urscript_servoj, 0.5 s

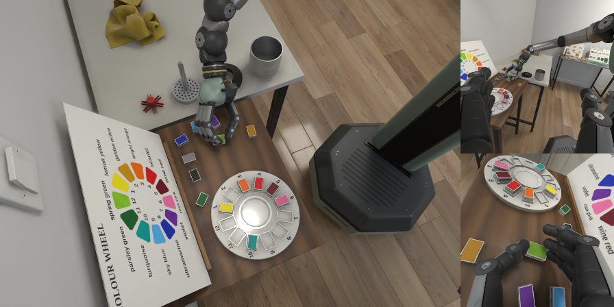R joints 21 70 -40 77 -35 31 102, 571 -428 49, 53 62 -58, 85 -36 39, 20, tips 0 -21 145, 23 17 146, 0 17 146, -23 20 147. L joints 61 52 -60 92 -48 59 141, 515 86 327, -24 -97 -7, -97 23 10, 126, tips 0 76 145, 23 -74 147, 0 -74 147, -23 -74 147. Torso joints 761. Camera 788 -184 748, -27 -26 -93, -69 72 0
servoj([0.3699, 1.2226, -0.7062, 1.3420, -0.6141, 0.5352, 1.7734]) # right
rq_move(214) # right
set_thumb([0.000, -0.021, 0.145]) # right
set_index([0.023, 0.017, 0.146]) # right
set_middle([0.000, 0.017, 0.146]) # right
set_ring([-0.023, 0.020, 0.147]) # right
servoj([1.0563, 0.9139, -1.0535, 1.6127, -0.8325, 1.0315, 2.4684]) # left
rq_move(0) # left
set_thumb([0.000, 0.076, 0.145]) # left
set_index([0.023, -0.074, 0.147]) # left
set_middle([0.000, -0.074, 0.147]) # left
set_ring([-0.023, -0.074, 0.147]) # left
set_torso([0.761])

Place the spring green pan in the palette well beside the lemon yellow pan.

servoj([0.7211, 1.0382, -0.8787, 1.2278, -0.8208, 0.4689, 1.6980]) # right
rq_move(217) # right
set_thumb([0.000, -0.019, 0.144]) # right
set_index([0.023, 0.018, 0.146]) # right
set_middle([0.000, 0.018, 0.146]) # right
set_ring([-0.023, 0.018, 0.146]) # right
servoj([1.0565, 0.9148, -1.0509, 1.6149, -0.8326, 1.0307, 2.4713]) # left
set_torso([0.759])
